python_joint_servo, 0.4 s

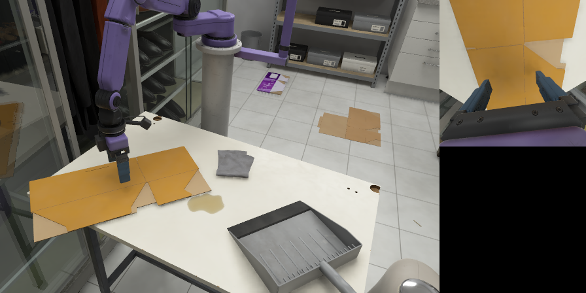R joints 37 -35 67 88 0 25 37, 522 -92 60, 0 0 -100, 62 79 0, 94. Camera 1128 413 677, -77 -26 -58, -36 93 5
arm.servo_j([0.644, -0.616, 1.172, 1.536, -0.001, 0.435, 0.637])
arm.gripper.move(0.094)

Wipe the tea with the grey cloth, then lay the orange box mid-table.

arm.servo_j([0.623, -0.584, 1.268, 1.476, -0.004, 0.397, 0.707])
